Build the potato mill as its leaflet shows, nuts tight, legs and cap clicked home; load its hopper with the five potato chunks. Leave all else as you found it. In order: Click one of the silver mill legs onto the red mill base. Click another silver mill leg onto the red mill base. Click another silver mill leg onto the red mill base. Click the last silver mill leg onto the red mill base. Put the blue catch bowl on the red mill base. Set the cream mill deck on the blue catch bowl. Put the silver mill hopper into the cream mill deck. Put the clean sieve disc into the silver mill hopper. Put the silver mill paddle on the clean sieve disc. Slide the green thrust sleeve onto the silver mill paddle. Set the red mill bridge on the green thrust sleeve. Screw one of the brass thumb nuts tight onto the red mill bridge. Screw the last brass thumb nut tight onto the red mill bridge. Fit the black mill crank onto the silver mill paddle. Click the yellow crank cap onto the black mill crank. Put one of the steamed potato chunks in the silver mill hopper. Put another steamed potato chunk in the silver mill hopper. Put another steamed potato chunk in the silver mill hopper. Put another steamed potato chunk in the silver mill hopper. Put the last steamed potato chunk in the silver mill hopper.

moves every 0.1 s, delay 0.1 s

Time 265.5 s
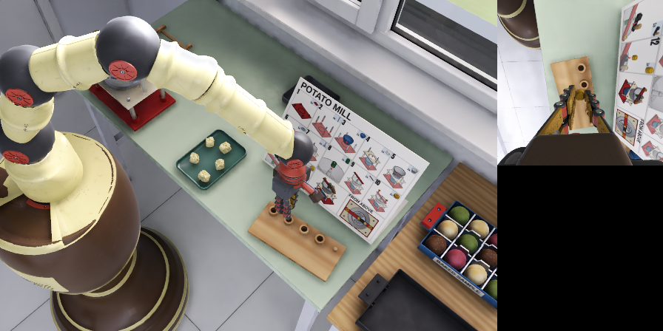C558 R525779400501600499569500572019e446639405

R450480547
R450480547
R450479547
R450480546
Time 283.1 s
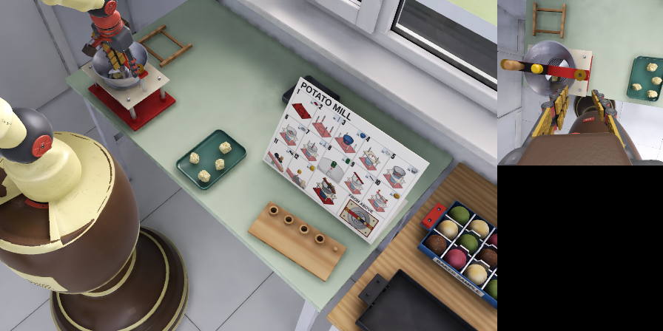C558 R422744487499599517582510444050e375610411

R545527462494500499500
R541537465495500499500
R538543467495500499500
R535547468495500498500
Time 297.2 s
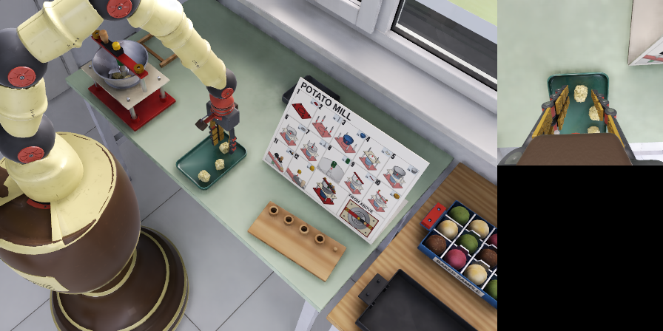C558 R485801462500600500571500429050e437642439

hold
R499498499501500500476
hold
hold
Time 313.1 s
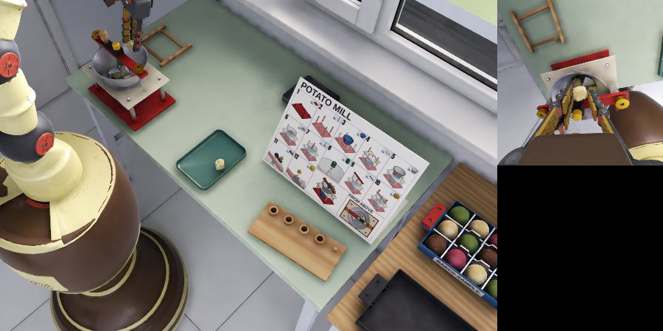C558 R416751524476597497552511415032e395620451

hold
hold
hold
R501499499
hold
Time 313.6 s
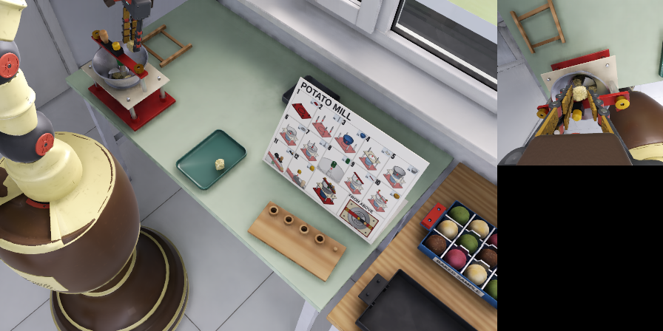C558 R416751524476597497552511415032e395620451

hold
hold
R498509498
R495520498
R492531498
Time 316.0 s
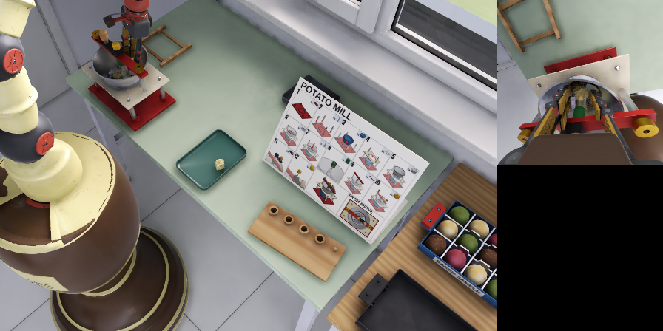C558 R412768524476597497552511415041e398626459

R506477499
R510461500
R512454498500500500506
R516456493
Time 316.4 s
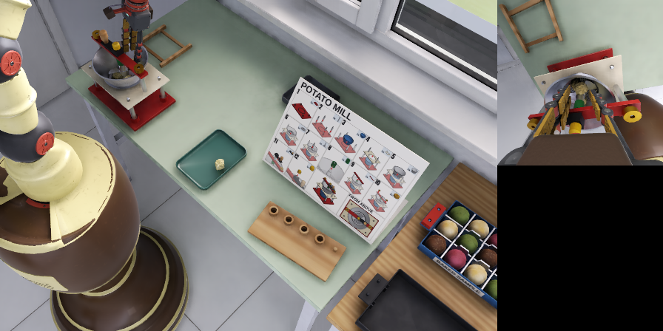C558 R416756524476597498552511415041e396621453

R519465484500500499500
R523474475500500498500
R528480468500499497500
R536489458500499496500
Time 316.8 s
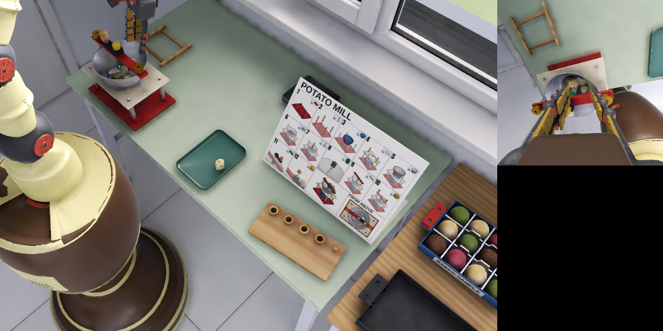C558 R424744515479598499553510416047e395616443

R542497451500499496500
R545506447500499495500
R545514447500499495500
R542525450499499495500
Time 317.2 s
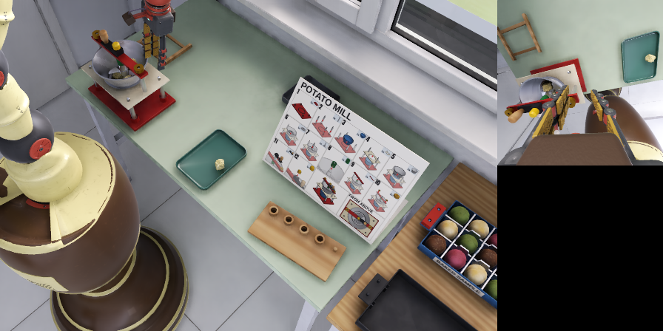C558 R442746495484599500554508416047e397615434

R540534453499499495500
R537540455499499494500
R537541456500499494500
R536541455500499495500
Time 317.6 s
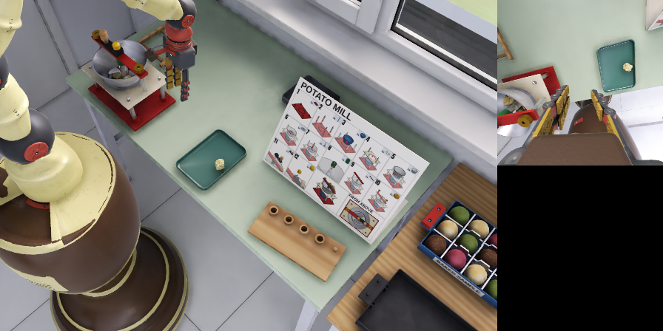C558 R457761477490599499555505417047e405618432

R536541455500499495500
R537541456500499494500
R536541457500499494500
R533539459500500495500
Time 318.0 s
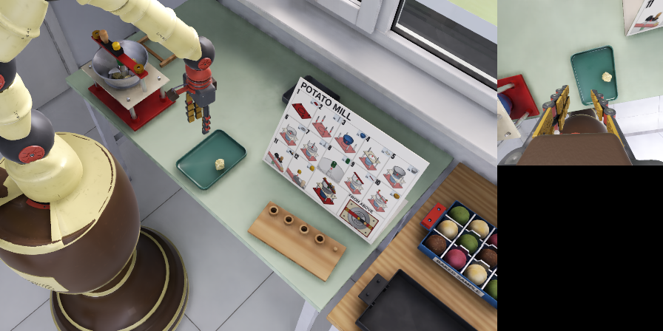C558 R472778459495600500557503418047e419625431

R530534463500499495500
R522526472
R515517481499500496500
R507508490
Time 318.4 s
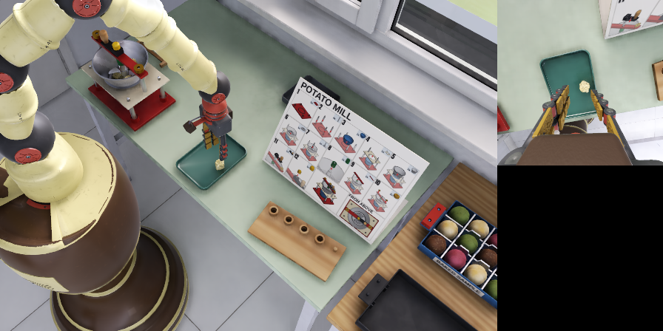C558 R482789447498600501557501418047e429632428

hold
hold
R499499500
hold
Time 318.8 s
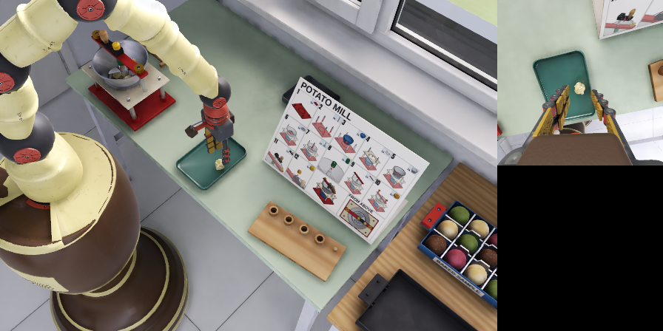C558 R482790447500600500557500418047e430632428

hold
hold
R498498500
hold
hold
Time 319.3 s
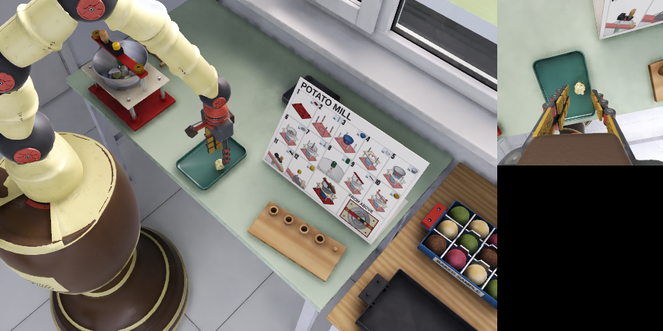C558 R482790447500600500557500418047e429632428

hold
R498509499500500500497
R498519499500500500507
R497526498
R498523499
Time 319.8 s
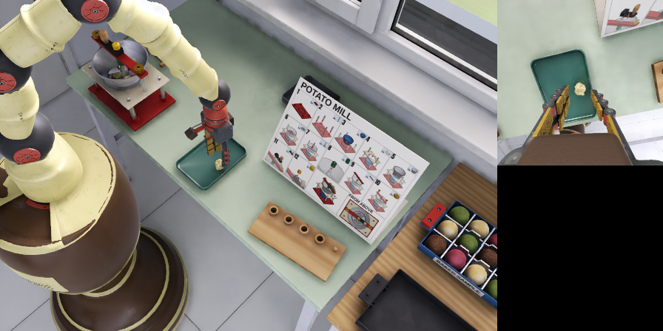C558 R482795447500600500557500418047e434637430

R497514499
hold
hold
R499498499501500500481
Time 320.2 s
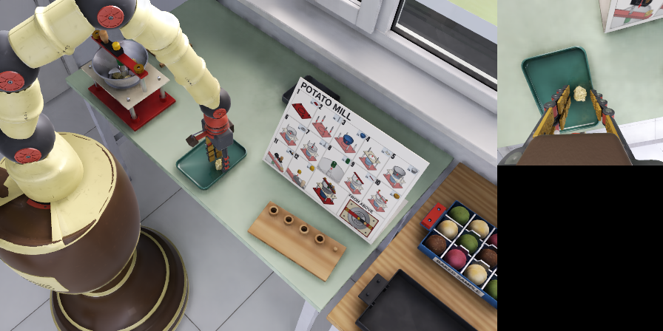C558 R482801447500600500557500418044e436639431

hold
hold
hold
hold
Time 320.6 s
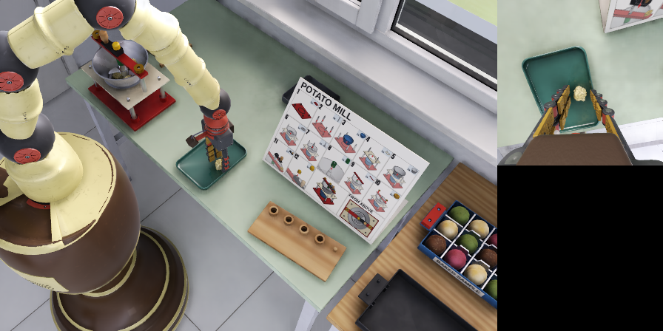C558 R482801446500600501557501418040e436639430

hold
hold
R499498499500500500495
hold
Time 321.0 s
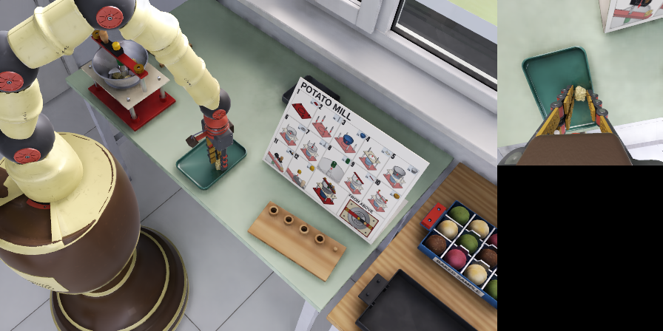C558 R482801446500600501557500418028e436639430

hold
R499489500
R497478501
R492467505500499499500
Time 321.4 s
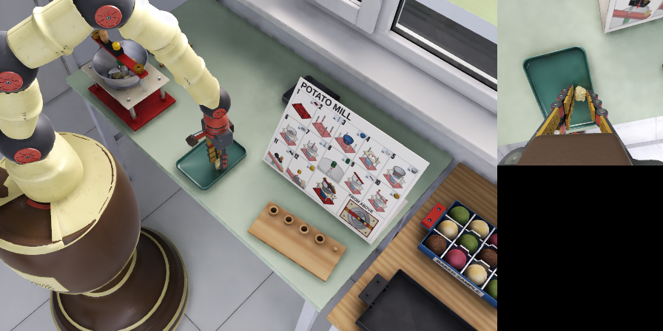C558 R482797447500600501557500418028e433636429

R483463510501498499500
R472460519502496499500
R462459526503495500500
R457459530503495500500
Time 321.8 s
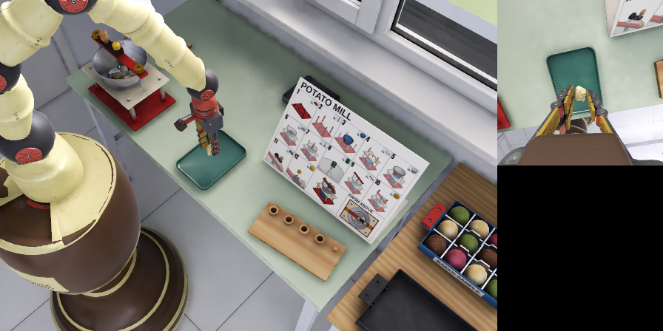C558 R474784452502600502560500420028e423628429

R456458531504495500500
R455458531504495500500
R455457531505495500500
R454458531504495501500
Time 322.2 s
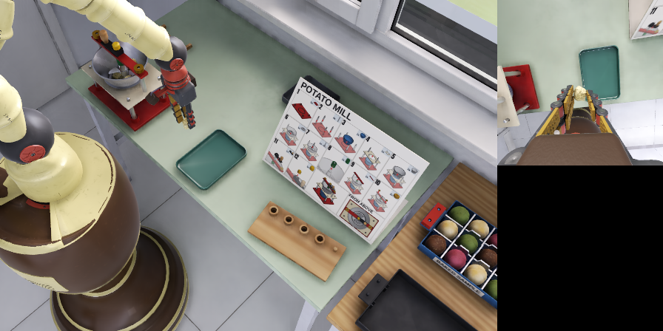C558 R457768465504600506565502424028e402618426

R455458531504495501500
R455458531504495501500
R455458531505495501500
R454462532505494501500
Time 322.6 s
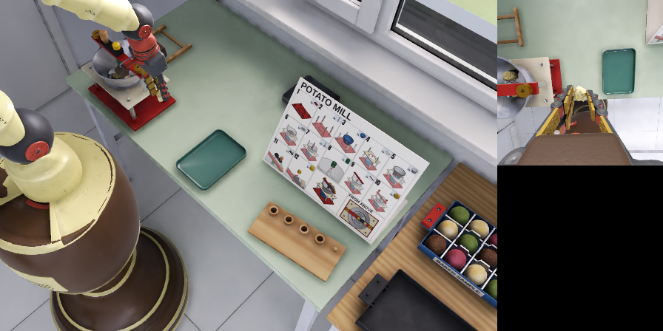C558 R436749479505599512571505430028e379611414

R453469532505494501500
R457479531504495501500
R461489528504496501500
R461499528504495501500
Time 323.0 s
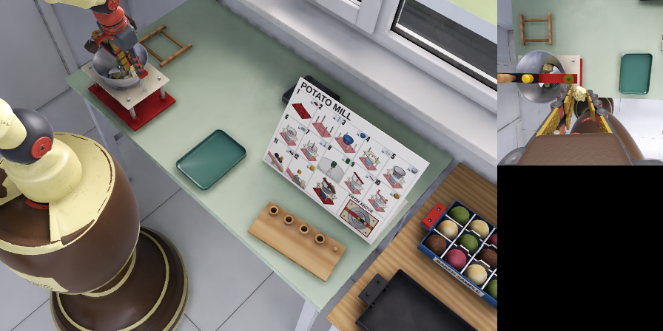C558 R419740492505598517576508435028e373610408

R458506529504495501500
R459515528504495501500
R464522524504495501500
R473523518504496501500
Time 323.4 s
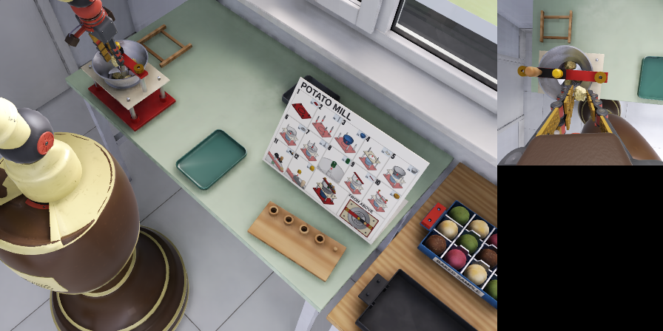C558 R403746503504598522580510441028e375610413

R483517512
R492509505
hold
R500499499
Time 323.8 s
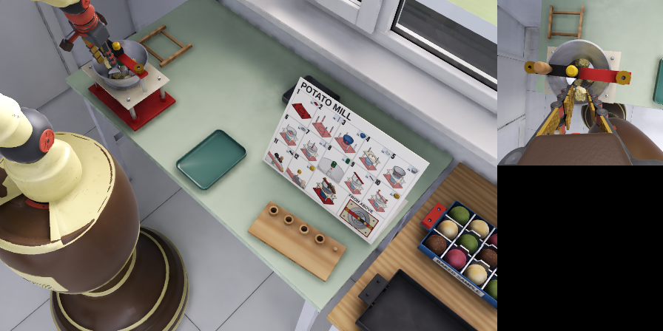C558 R398751507503597524581512442028e376611417

hold
hold
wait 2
R502499498
hold
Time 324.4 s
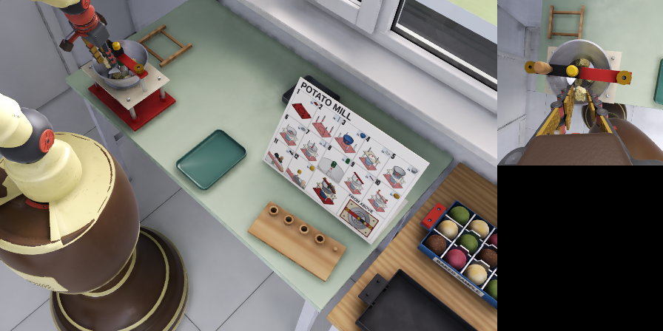C558 R398751507503597524581512442028e376611417

hold
R501498499
hold
hold
R500509502
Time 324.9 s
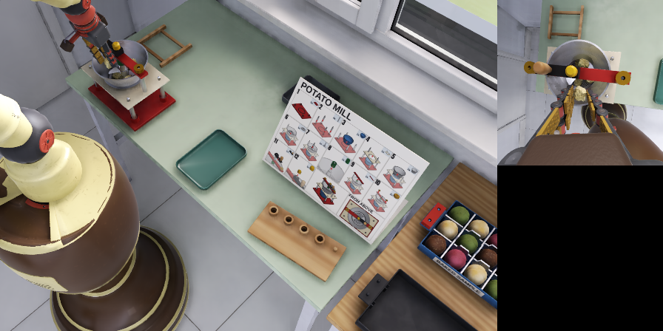C558 R399751507503597524581512442028e376611417

R500519504
R500525506
R500521505
R500512502
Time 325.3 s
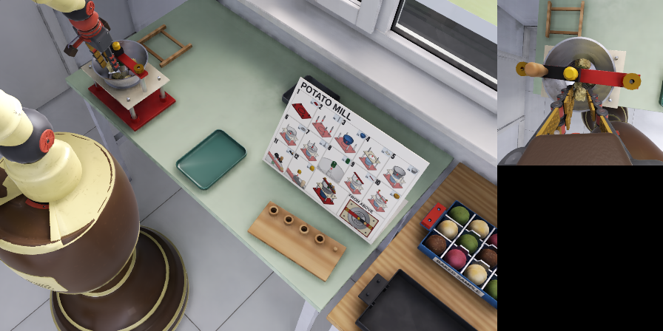C558 R399760509503597524581512442028e379614426

hold
hold
hold
R501499499
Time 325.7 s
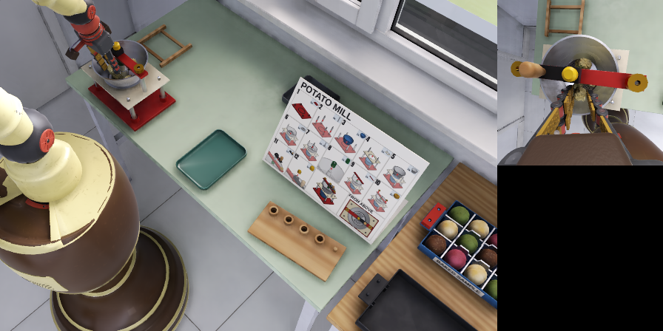C558 R399761509503597524581512442028e379614427

R501501500
R501502500
R501503500
R501503500
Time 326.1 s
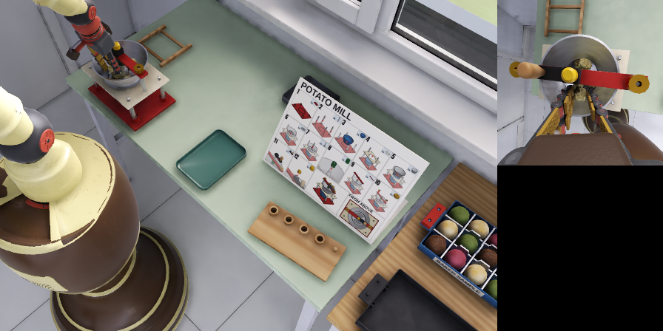C558 R399762510503597524581512442028e379615428

R500504500
R500504500
R500504500
R501504500
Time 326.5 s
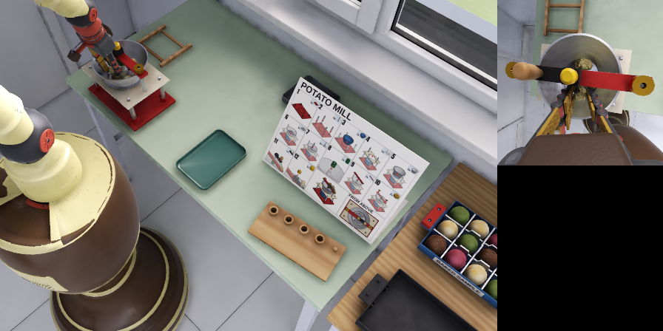C558 R399764510503597524581512442028e380615431

R501504500
R501504500
hold
R500500499
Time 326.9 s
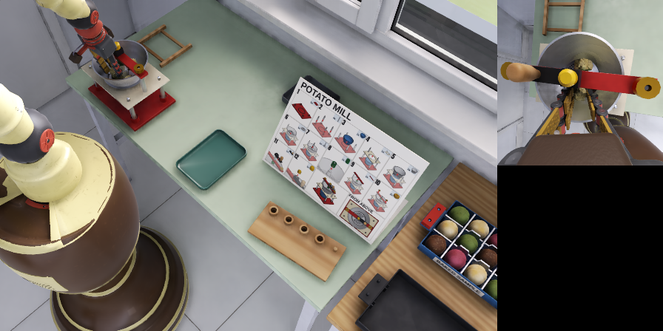C558 R399766511503597524581512442028e381616433

hold
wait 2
R501499499500500500514
R501499499500500500509
hold
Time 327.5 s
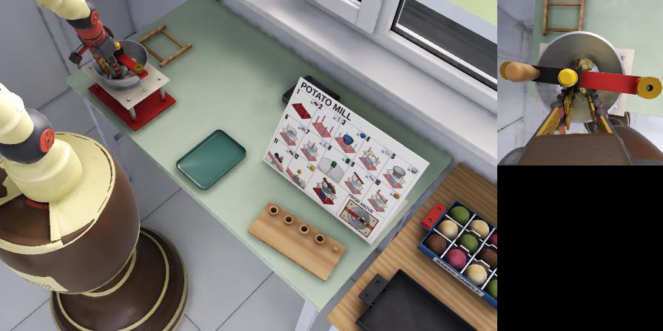C558 R399766511503597524581512442028e381616433

hold
hold
hold
hold
